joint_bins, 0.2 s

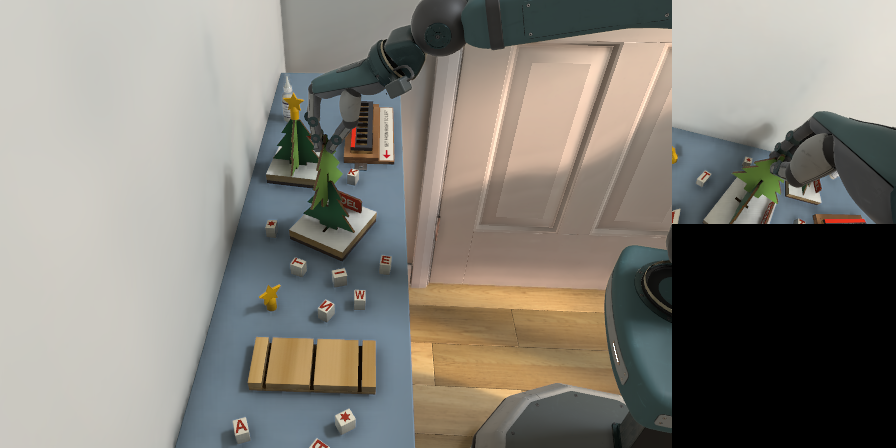R joints 2 4 102 28 15, 620 9 189, 17 16 -97, 96 -24 13, 0, tips 15 38 124, 25 52 126, 7 51 125. Torso joints 490. Base. Camera 428 679 660, 19 -71 -67, -97 -25 -1

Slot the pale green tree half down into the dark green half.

128 129 130 126 128 0 128 128 128 128 128 128 128 128 128 128 128 128 128
